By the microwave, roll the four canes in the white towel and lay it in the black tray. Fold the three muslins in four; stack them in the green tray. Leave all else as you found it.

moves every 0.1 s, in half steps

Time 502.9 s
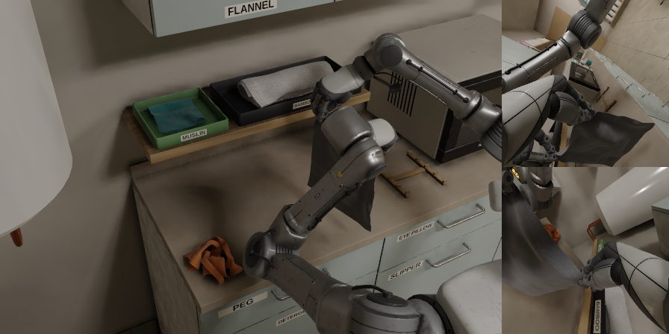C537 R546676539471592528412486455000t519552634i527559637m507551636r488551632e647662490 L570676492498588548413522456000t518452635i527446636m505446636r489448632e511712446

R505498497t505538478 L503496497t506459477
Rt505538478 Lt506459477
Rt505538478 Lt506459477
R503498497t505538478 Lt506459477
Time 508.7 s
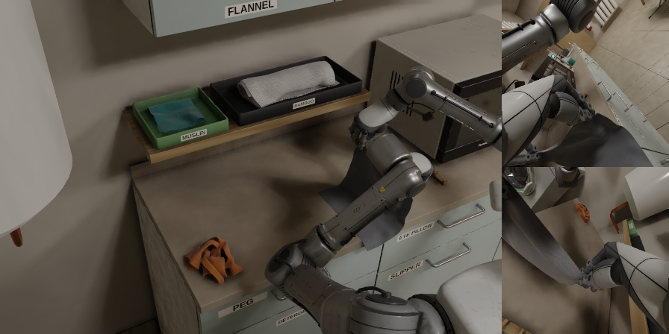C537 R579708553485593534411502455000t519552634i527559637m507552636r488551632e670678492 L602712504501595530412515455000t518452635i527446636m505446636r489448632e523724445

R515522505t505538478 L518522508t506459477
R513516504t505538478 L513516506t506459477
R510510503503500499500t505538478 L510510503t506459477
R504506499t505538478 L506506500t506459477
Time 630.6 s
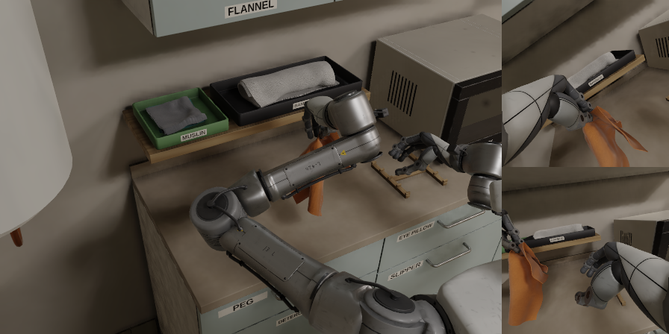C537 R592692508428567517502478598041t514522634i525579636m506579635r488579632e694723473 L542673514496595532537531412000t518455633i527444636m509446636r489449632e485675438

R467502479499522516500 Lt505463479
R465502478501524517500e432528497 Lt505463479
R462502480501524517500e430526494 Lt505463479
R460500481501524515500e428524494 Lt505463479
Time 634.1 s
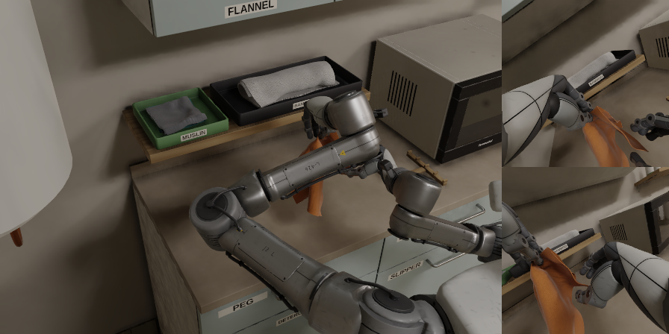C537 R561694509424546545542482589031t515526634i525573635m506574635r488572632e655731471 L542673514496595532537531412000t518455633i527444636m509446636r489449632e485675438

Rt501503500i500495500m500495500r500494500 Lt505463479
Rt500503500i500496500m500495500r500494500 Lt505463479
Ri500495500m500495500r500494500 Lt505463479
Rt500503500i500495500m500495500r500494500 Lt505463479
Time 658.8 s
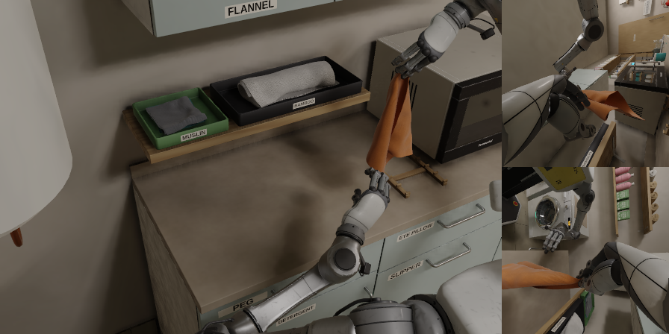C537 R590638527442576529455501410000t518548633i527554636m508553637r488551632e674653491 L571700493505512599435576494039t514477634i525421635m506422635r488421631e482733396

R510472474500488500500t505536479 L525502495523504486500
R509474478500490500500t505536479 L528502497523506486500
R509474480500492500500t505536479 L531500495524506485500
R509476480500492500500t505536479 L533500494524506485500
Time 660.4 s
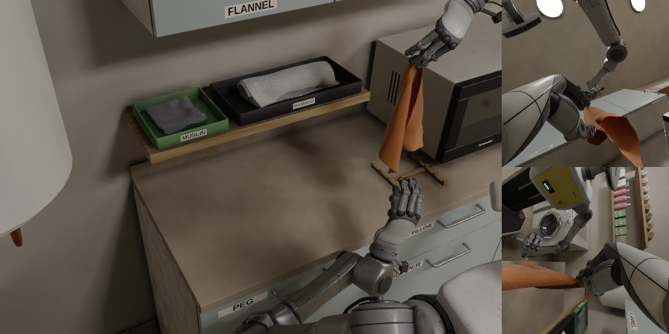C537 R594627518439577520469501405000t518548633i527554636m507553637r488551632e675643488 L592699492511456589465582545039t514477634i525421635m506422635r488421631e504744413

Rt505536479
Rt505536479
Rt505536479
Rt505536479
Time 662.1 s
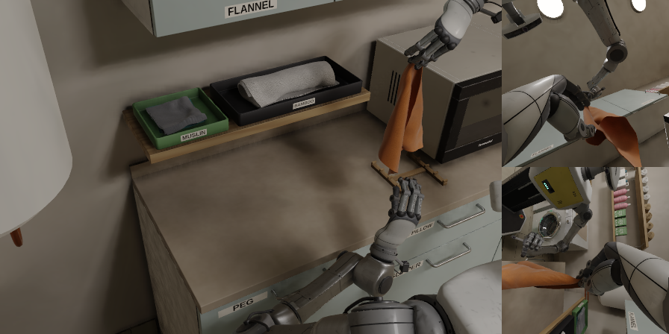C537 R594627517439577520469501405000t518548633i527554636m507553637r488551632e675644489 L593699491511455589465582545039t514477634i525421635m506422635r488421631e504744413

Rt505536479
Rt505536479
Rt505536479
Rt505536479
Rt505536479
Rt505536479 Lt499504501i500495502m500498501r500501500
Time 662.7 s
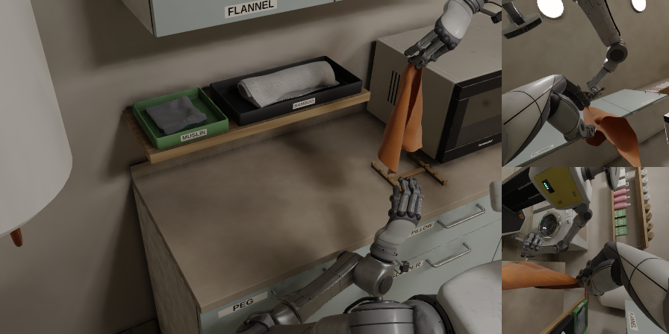C537 R594627517439577520469501405000t518548633i527554636m507553637r488551632e675644489 L593699491511455589465582545040t514477634i525421636m506422635r488421631e504744413

Rt505536479 Lt498513502i501484503m500489502r500514493
Rt505536479 Lt496524500i500477501m501477501r500532473
Rt505536479 Lt496527498i501473498m501471500r500534452
Rt505536479 Lt497521497i500482497m500476499r501519454
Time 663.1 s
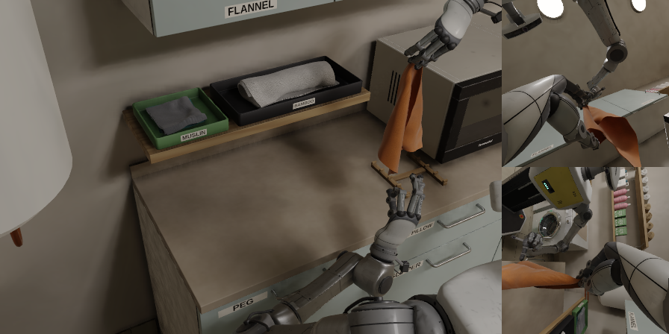C537 R594627517439577520469501405000t518548633i527554636m507553637r488551632e675644489 L593699491511455589465582545092t510503635i526394636m507396637r489456594e504744413

Rt505536479 Li500490498r501504469
Rt505536479 Lm500495499
Rt505536479 Lr501500494
Rt505536479
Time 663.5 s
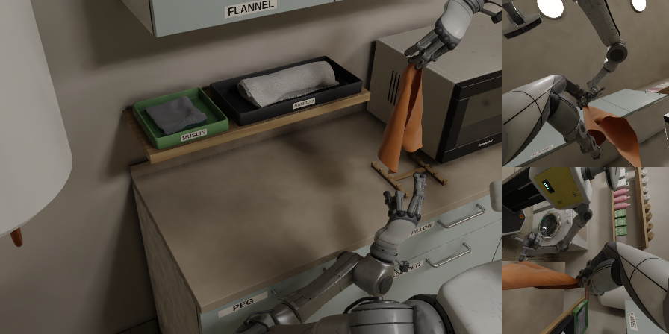C537 R594627517439577520469501405000t518548633i527554636m507553637r488551632e675644489 L593699491511455589465582545104t509510633i525388635m507387635r489456573e504744413

Rt505536479 Lt500497501i500502501m500503500
Rt505536479 L501498498503498499500t500494501m500502500r500500499
Rt505536479 L504498499503498497500t500498501i500499500m500501500
Rt505536479 L509496499504498495500t500497500i500502500m500502500
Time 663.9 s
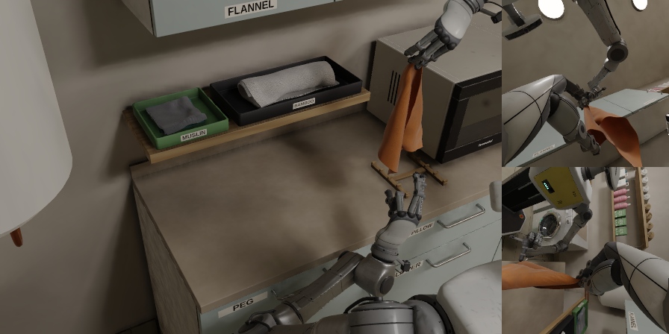C537 R594627517439577520469501405000t518548633i527554636m507553637r488551632e675644489 L593699492509454588466582546101t509506634i525389635m507389635r490456571e505744413

Rt505536479 L513496500506496496500t501497500i500504500m500505500
Rt505536479 L513496500508494494500i500503500
Rt505536479 L515496500509494492500t501496500i501501499m500505500
Rt505536479 L516494501509494492500t501497500i501502498m500505500
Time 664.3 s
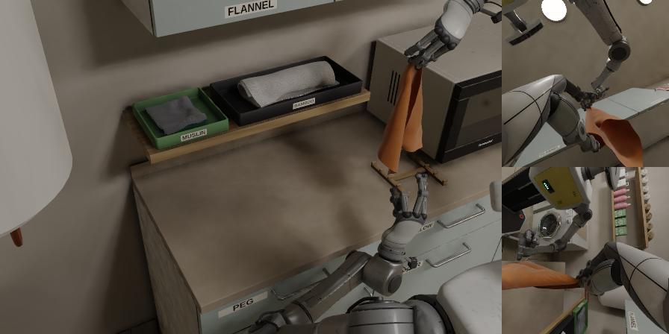C537 R594627517439577520469501405000t518548633i527554636m507553637r488551632e675643489 L595699492504449586468581549090t510502634i525398638m507394635r490456571e511747415

Rt505536479 L518494502509492492500t501497500m500505500
Rt505536479 L518492502511492493500t501497500i500496498m500505500
Rt505536479 L521492500511492493500t501497500i500488498m500505500
Rt505536479 L518492502509494492500t501497500m500505500
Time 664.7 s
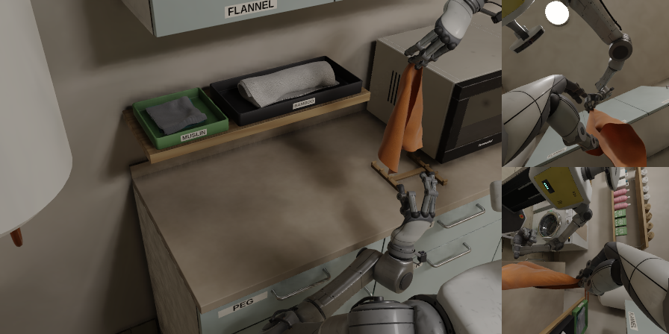C537 R594627517439577520469501405000t518548633i527554636m507553637r488551632e675643489 L599697493497443582469579553085t511498634i526394636m507400635r490456571e519749418

Rt505536479 L518492502509494492500t501497500m500505500
Rt505536479 L516492501508494494500t501496500m500505500
Rt505536479 L514492502506494496500m500505500
Rt505536479 L510492501503496497500t501496500m500505500
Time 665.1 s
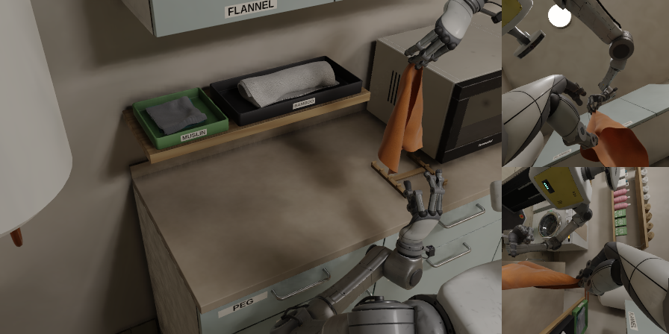C537 R594627517439577520469501405000t518548633i527554636m507553637r488551632e675643489 L602696493491439579470577556081t511494634i526388635m507407635r490456571e526750421

Rt505536479 L506492502503498497500t501496500m500505500
Rt505536479 L504492501m500504500
Rt505536479 L503490505t501497500m500505500
Rt505536479 L499490508t501497500
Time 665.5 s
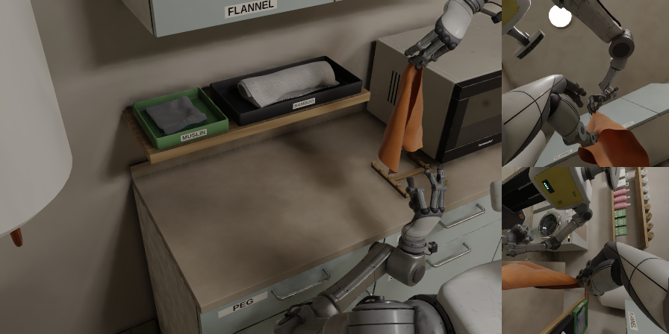C537 R594627517439577520469501405000t518548633i527554636m507553637r488551632e675644489 L603694495489438578471577557073t512490634i526388635m507413635r490456571e528749422

Rt505536479 L496492511t501495500m500505500
Rt505536479 L495492515m500503500
Rt505536479 L495490517t501495500m500504500
Rt505536479 L495490515t500497500
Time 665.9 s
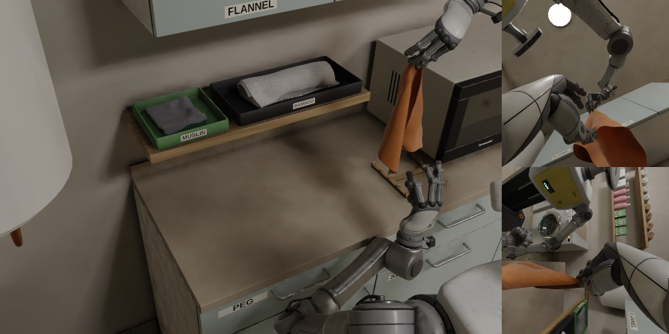C537 R594627517439577520469501405000t518548633i527554636m507553637r488551632e675644489 L603693498489438578471577557067t513485634i526388635m507417635r490456571e528748424

Rt505536479 L493490515t501496500m500504500
Rt505536479 L493490515m500503500
Rt505536479 L493488515e502494507
Rt505536479 L494488513t500498500e504494506
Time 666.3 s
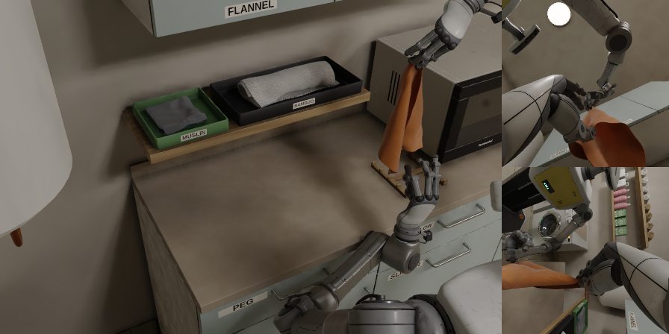C537 R594627517439577520469501405000t518548633i527554636m507553637r488551632e675643489 L601691502489438578471577557061t513481634i526388635m507421635r490456571e528746426

Rt505536479 L496488513t500498500e502492507
Rt505536479 L496486513
R499500497t505536479 L493484515t500498500
Rt505536479 L494482513t500498500
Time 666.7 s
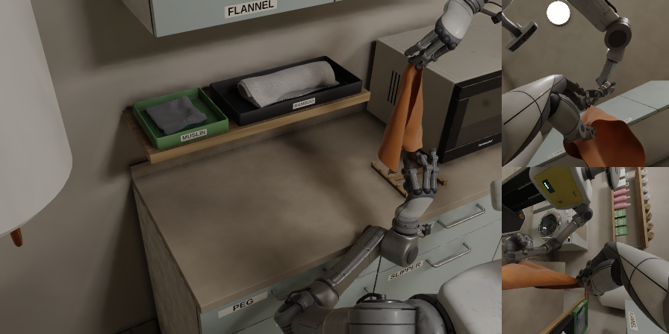C537 R594627517439577520469501405000t518548633i527554636m507553637r488551632e675644489 L601688505489438578471577557059t514479634i526388635m507421635r490456571e528744428

Rt505536479 L494484513
Rt505536479 L494488513t500501500i500503501m500501500
Rt505536479 L494490511t500490498i499510502m500506498r500500498
Rt505536479 L495492509t500501500i500504501m501500500r499500500
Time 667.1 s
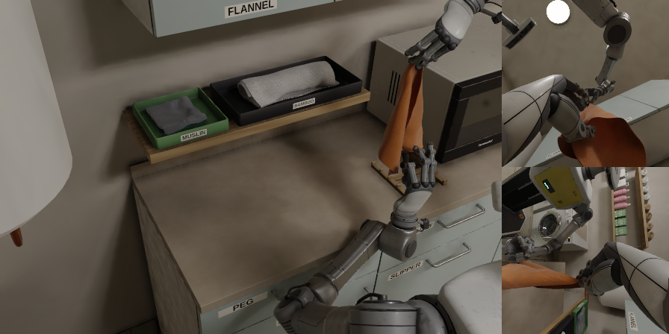C537 R594627517439577520469501405000t518548633i527554636m507553637r488551632e675644489 L600685507489438578471577557050t514475633i525394636m507424634r490456570e528743430

Rt505536479 L496494505t500499500i500505499m500499500
R499498497t505536479 Li500504499r500500501
Rt505536479 Li500508499
Rt505536479 Li500510500
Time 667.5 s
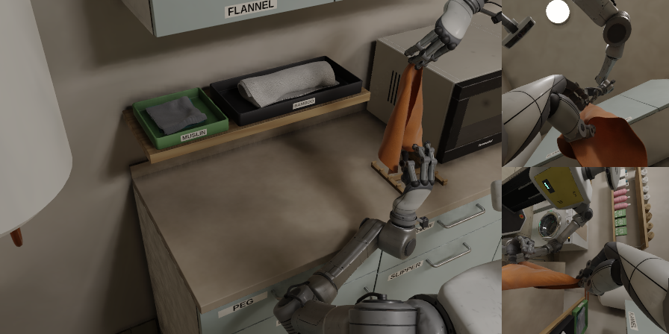C537 R594627517439577520469501405000t518548633i527554636m507553637r488551632e675644489 L600685508489438578471577557049t514477634i525401635m507422635r489456571e528742431

Rt505536479 Li500511500
Rt505536479 Li500511500
Rt505536479 Li500511500
Rt505536479 Li500511500
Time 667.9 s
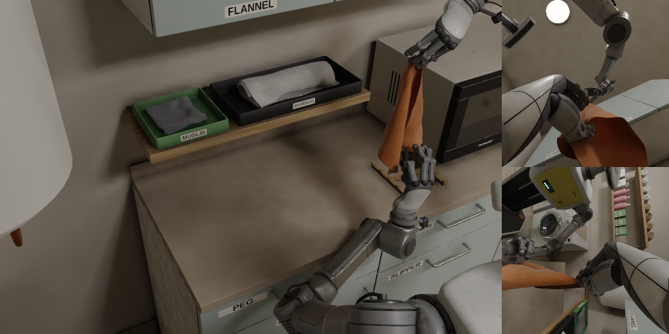C537 R594627517439577520469501405000t518548633i527554636m507553637r488551632e675644489 L600685508489438578471577557043t514477634i525413635m507422635r489456571e528742431

Rt505536479 Lt500493499i500503500m500504499r500500499
Rt505536479 Lt502478495i499508499m500510497r500500497
Rt505536479 Lt500502500i500501500m500499500r500501500
Rt505536479 Lt499504501i500502500m500497501r500500501
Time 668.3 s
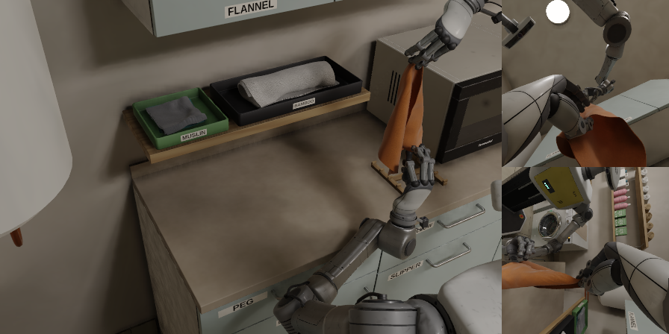C537 R594627517439577520469501405000t518548633i527554636m507553637r488551632e675644489 L600685508489438578471577557028t516468632i525421635m507426634r489457570e528742431

Rt505536479 Lt498513503i501500501m500493502
Rt505536479 Lt499506501
Rt505536479
Rt505536479
Rt505536479
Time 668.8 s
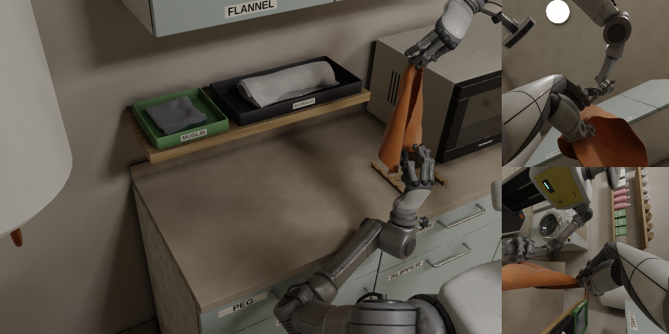C537 R594627517439577520469501405000t518548633i527554636m507553637r488551632e675644489 L600685508489438578471577557039t514477634i526421636m507421635r489456571e528742431

Rt505536479
Rt505536479
Rt505536479
Rt505536479
Rt505536479 L498498499
Rt505536479 L497496501
Rt505536479 L497492503i500501500m500501500
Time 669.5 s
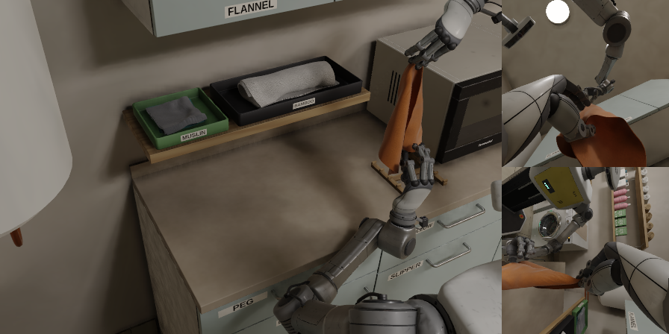C537 R594627517439577520469501405000t518548633i527554636m507553637r488551632e675644489 L599685509489438578471577557039t514477634i526421636m507421635r489456571e528742431

Rt505536479 L499486504
Rt505536479 L499482504t500499500
Rt505536479 L499484504
Rt505536479 L497488503t500498500i500502500m500501500
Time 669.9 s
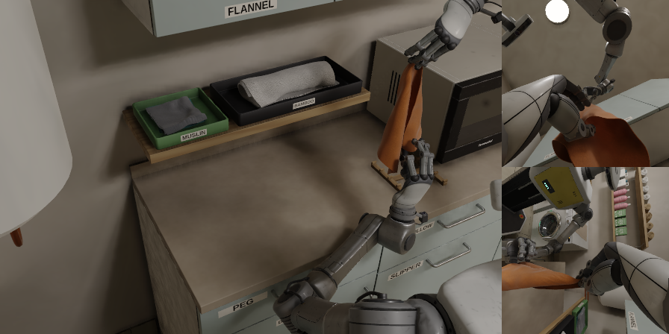C537 R594627517439577520469501405000t518548633i527554636m507553637r488551632e675643489 L599682510489438578471577557038t514476634i526422636m507422635r489456571e528741432

Rt505536479 L497492503t500498500i500503500
Rt505536479 L496494501t501490498i499506499m500505499r500500498
Rt505536479 L496496499t500498500i500503500m500502500r500501500
Rt505536479 L497496497t500497500i500503500r500501500
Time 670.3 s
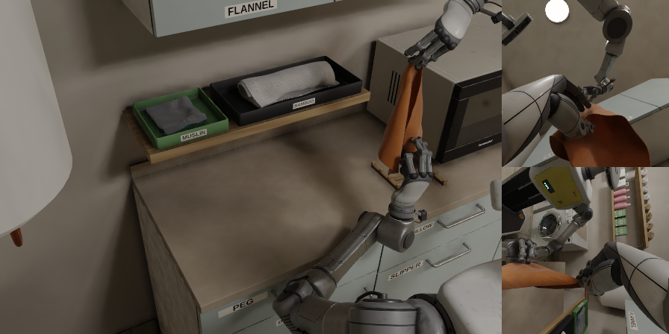C537 R594627518439577520469501405000t518548633i527554636m507553637r488551632e675643489 L599681511489438578471577557028t515471633i525427635m507426635r489457570e528740433

Rt505536479 L496496499t501487497i499508498m500506498r500500499
Rt505536479 Lt500500501i500503500m500502501r500499501
Rt505536479 Lt500499501i500502500m500504501
Rt505536479 L497498497t499502502i501501501m500502501
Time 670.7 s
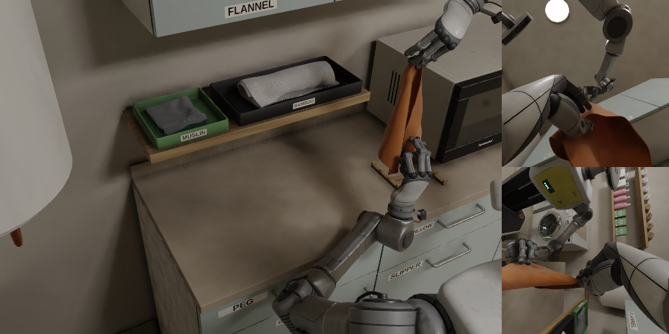C537 R594627518439577520469501405000t518548633i527554636m507553637r488551632e675643489 L598681511489438578471577557022t515468634i525431635m507429636r489456571e527740433

Rt505536479 L496498499t500497500m500505500
Rt505536479 Lt501491498i500505499m500505498r500500499
Rt505536479 L496500499t502478493i498511497m500511496r500500497
Rt505536479 L497502497t504467485i497517493m499516492
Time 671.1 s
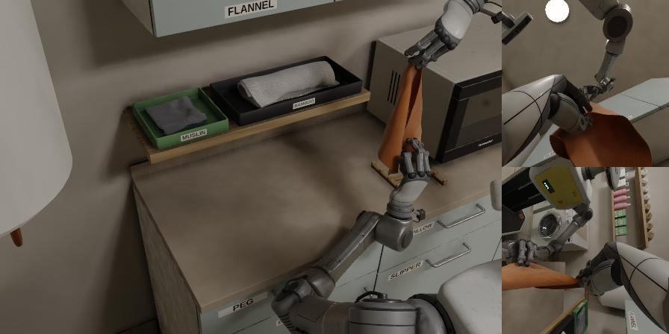C537 R594627518439577520469501405000t518548633i527554636m507553637r488551632e675644489 L597681511489438578471577557000t518454631i525439634m507438633r489456570e527740433

Rt505536479 L497504497t504468484i497517493m499516493r500500497
Rt505536479 L499504497t503474486r500500497
Rt505536479 Lt502475487r500500497
Rt505536479 Lt502475486i498517493m500511495r500500497
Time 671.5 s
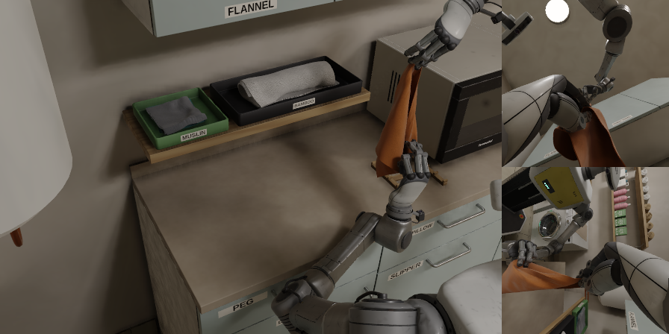C537 R594627518439577520469501405000t518548633i527554636m508553637r488551632e675644489 L597682511489438578471577557000t519451630i524438634m506442632r489456566e527740432

Rt505536479 L499498497t502474486i498518493r500500497
Rt505536479 Lt503474486m499512494r500499497
Rt505536479 L497500497t503474486m498513494r500499497
Rt505536479 Lt503473486i494518493r500499497
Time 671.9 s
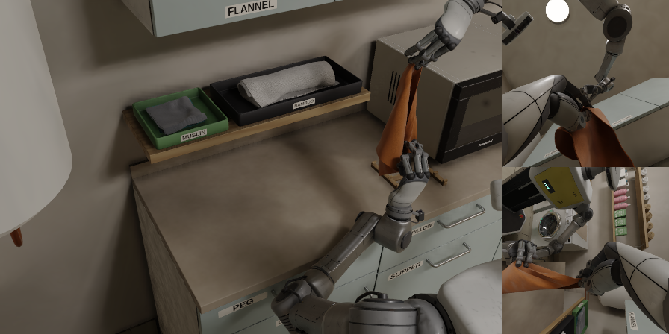C537 R594627518439577520469501405000t518548633i527554636m508553637r488551632e675644489 L597682511489438578471577557000t519449630i528439634m505444632r489455562e527740432

Rt505536479 Lt503474486m500513494r500499498
Rt505536479 Lt503474486i495519492
Rt505536479 Lt502475486i497522491m500512494r500499499
Rt505536479 Lt503475486
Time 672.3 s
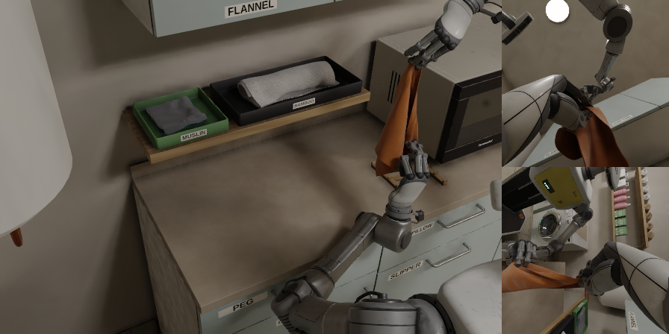C537 R594627518439577520469501405000t518548633i527554636m508553637r488551632e675644489 L597682511489438578471577557000t519448630i530440635m509444632r489454561e527740432

Rt505536479 Lt503474485m497513493
Rt505536479 Lt503473485
Rt505536479 Lt503473485i490517492m496514493
Rt505536479 Lt503473485
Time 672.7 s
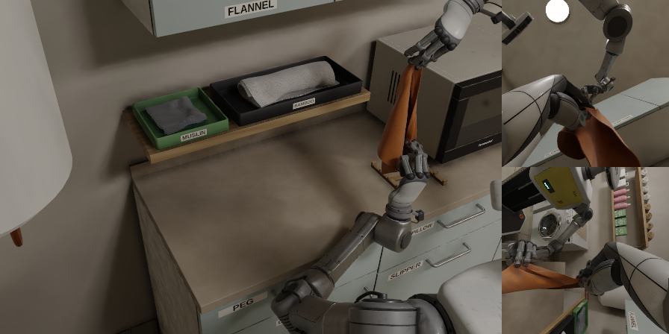C537 R594627518439577520469501405000t518548633i527554636m508553637r488551632e675644489 L597682511489438578471577557000t519447630i527439636m509443634r489454560e527740432

Rt505536479 Lt503474485i492519492
Rt505536479 Lt503474485i496523490
Rt505536479 Lt503474485m497515491
Rt505536479 Lt503473485
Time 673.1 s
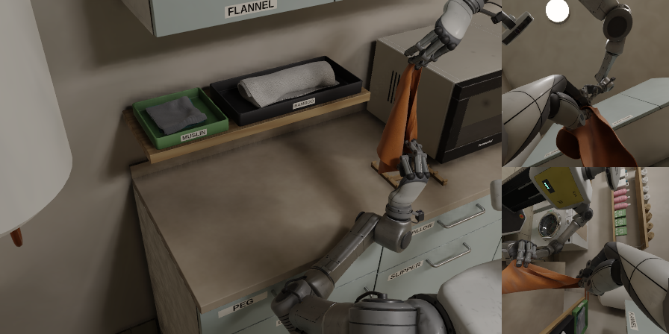C537 R594627518439577520469501405000t518548633i527554636m508553637r488551632e675644489 L597682511489438578471577557000t519447630i527439636m507444634r489454560e527740432

Rt505536479 Lt503474485
Rt505536479 Lt503474485i495524490
Rt505536479 Lt503474484
Rt505536479 Lt503474485
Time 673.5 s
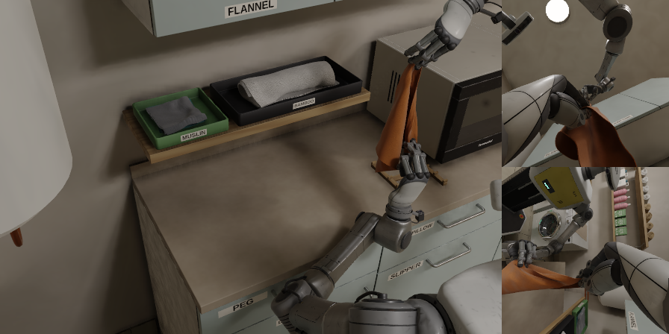C537 R594627518439577520469501405000t518548633i527554636m508553637r488551632e675644489 L597682511489438578471577557000t519446630i523438637m505447633r489454560e527740432

Rt505536479 Lt503474485i497525489
Rt505536479 Lt503474485
Rt505536479 Lt503474484
Rt505536479 Lt503474484
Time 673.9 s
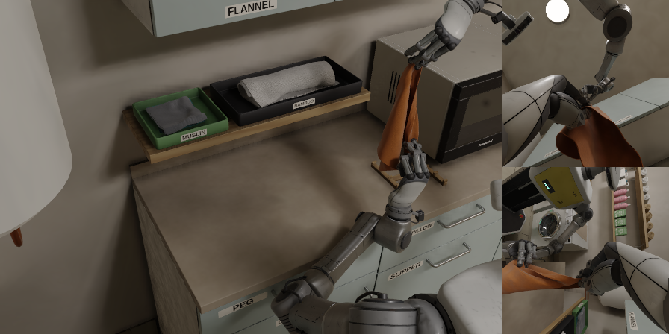C537 R594627518439577520469501405000t518548633i527554636m508553637r488551632e675644489 L597682511489438578471577557000t519446630i525437637m505447633r489454560e527740432

Rt505536479 Lt503474484
Rt505536479 Lt503474484
Rt505536479 Lt503474484
Rt505536479 Lt503474484
Rt505536479 Lt503474484
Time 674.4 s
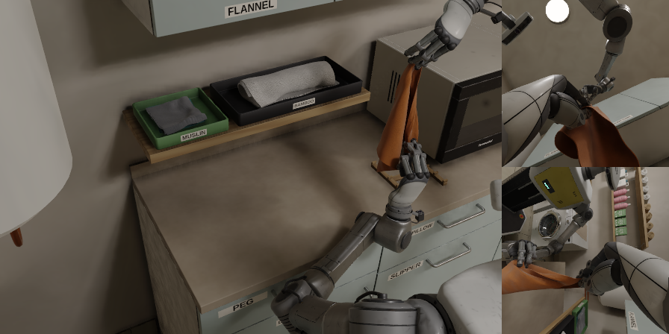C537 R594627518439577520469501405000t518548633i527554636m508553637r488551632e675644489 L597682511489438578471577557000t519446630i525437637m505447633r489454560e527740432

Rt505536479 Lt503474484
Rt505536479 Lt503474484
Rt505536479 Lt503474484
Rt505536479 Lt503474484
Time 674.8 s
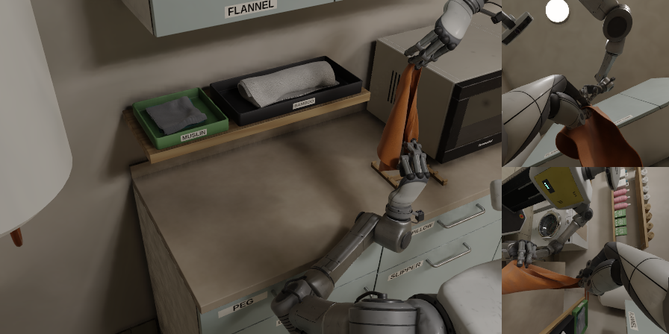C537 R594627518439577520469501405000t518548633i527554636m508553637r488551632e675644489 L597682511489438578471577557000t519446630i525437637m505447633r489454560e527740432

Rt505536479 Lt503474484
Rt505536479 Lt503474484
R499498497t505536479 Lt503474484
R498500499500502500500t505536479 L499498496497500501500t503474484
R496500501500504500500t505536479 L499498496495498503500t503474484
R492502504500506500500t505536479 L500498494492496504500t503474484
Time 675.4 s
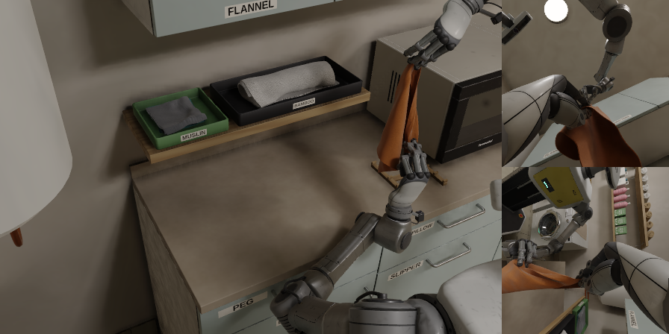C537 R594627518439577521468500405000t518548633i527554636m508553637r488551632e675644489 L597682511489439579470577556000t519446630i525437637m505447633r489454560e526740432

R489504509498506499500t505536479 L499498491490494505500t503474484
R487508513498508499500t505536479 L497498491486494506500t503474484
R487510515498510499500t505536479 L497496489485494508500t503474485
R486510517500512500500t505536479 L499496489482492509500t503474485
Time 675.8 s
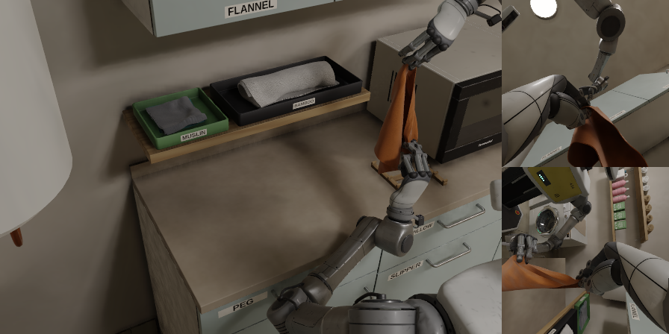C537 R592629521441577523463499407000t518548633i527554636m507553637r488551632e674644489 L597682510488446583465581548000t519446630i526438637m505447632r489454560e524743428

R484510518500512500500t505536479 L500496487482490511500t503474485
R482512517498514499500t505536479 L498494487480490510500t503474485
R481514519498514499500t505536479 L495496488480492510500t503474484e506528468
R481516519498514499500t505536479 L497496489480492510500t503474484e512530468
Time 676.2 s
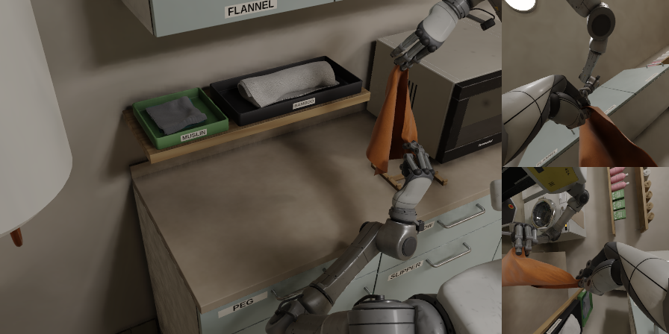C537 R588632526444578528454498411000t518548634i527554636m507552637r488551632e672646489 L597682509486458590455584532000t519446630i526438637m505447632r489454560e524748422

R483516520498514499500t505536479 L497496489480490510500t503474485
R481514519498514499500t505536479 L497496491480490508500t503474485
R482514517498512499500t505536479 L497496491482490509500t503474485
R482516517498512499500t505536479 L496496492482490509500t503474485e529520476
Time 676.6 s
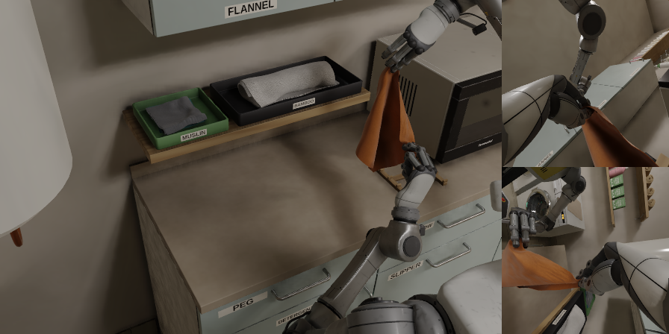C537 R585635530447579531446497416000t518548634i527554636m507552637r488551632e670647490 L596682507482469593449584518000t520446630i526438637m505447632r489454560e530754415

R482520517498512499500t505536479 L494496492480490510500t503474485e527516481
R477522518496514499500t505536479 L492494491478490510500t503474485e533518481
R476526517495514496500t505536479 L493494489478490510500t503474485e537518484
R474526517495514496500t505536479 L491494489480488510500t503474484m500513493e525508495
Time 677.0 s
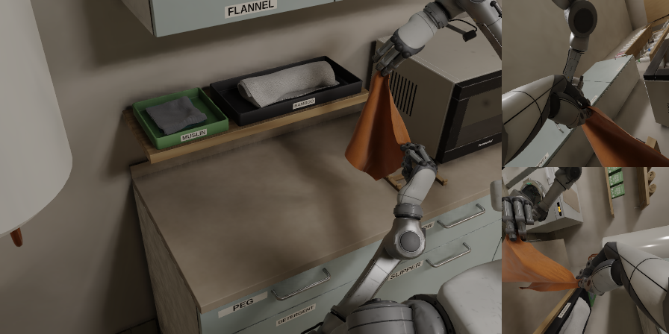C537 R580641535451581533438495422000t518548634i527555636m507553637r488551632e667648490 L594682506477484596441581500000t520445630i526437637m505447632r489454560e537758411

R475526519497514497500t505536479 L491496489479488512500t503474484e503494511
R473528519494514498500t505536479 L490496491477488512500t503474484e482480530
R474530517494514498500t505536479 L492498493477488512500t503474484e470468543
R476530515494512498500t505536479 L492498493477488512500t503474484e466462548
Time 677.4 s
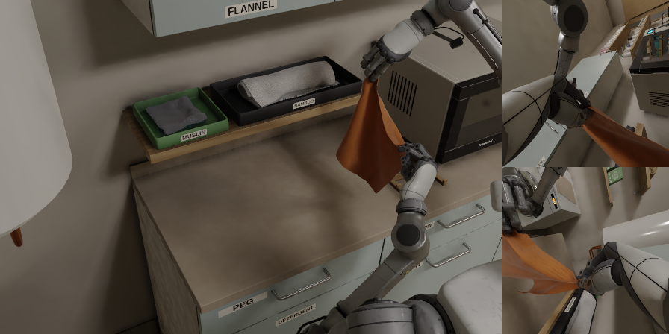C537 R575646539456583534431493427000t518548634i527555636m507553637r488551632e664650491 L593682505471495596436576485000t520445630i526438637m506447633r489454560e534755416

R479528514495512496500t505536479 L492498491477488512500t503474484e475462546
R480526510494512498500t505536479 L492498491478490510500t503474484e486466544
R483526507494512498500t505536479 L492496493478490510500t503474484e487464546
R485528508496510499500t505536479 L494496494478490510500t503474484e492462546
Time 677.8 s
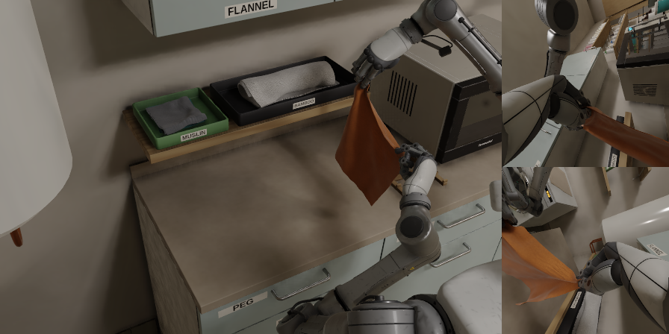C537 R571654543461586534425492435000t518548634i527555636m507553637r488551632e661653491 L590683504463508592432565467000t520445630i526438637m506447633r489454560e529748425

R486528506496510499500t505536479 L494496494480490510500t503474484e505468537
R486530506494512498500t505536479 L494498494480490510500t503474484e515476532
R486530506492512498500t505536479 L496496494478490510500t503474484e516474535
R484532505492510498500t505536479 L496496494478488510500t503474484e507460542
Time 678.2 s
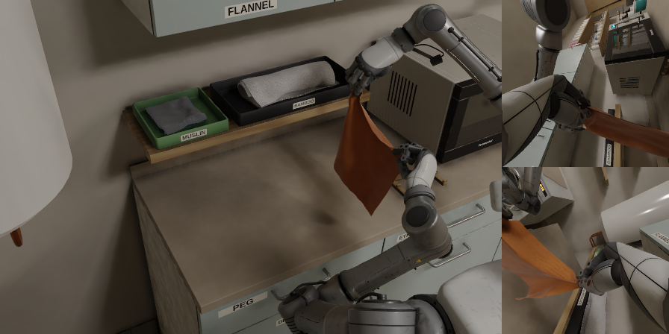C537 R568660545465588533420490441000t518548634i527555636m507553637r488551632e659656491 L589683503456519588430554453000t520445630i526438637m506447633r489454560e531742432

R486532504494510498500t505536479 L493498496478488510500t503474484e503456543
R486534504494510498500t505536479 L493498496478490510500t503474484e506458542
R486532504494510500500t505536479 L495498496478490510500t503474484e504456541
R486530504494510500500t505536479 L496496494480490508500t503474484e503454537
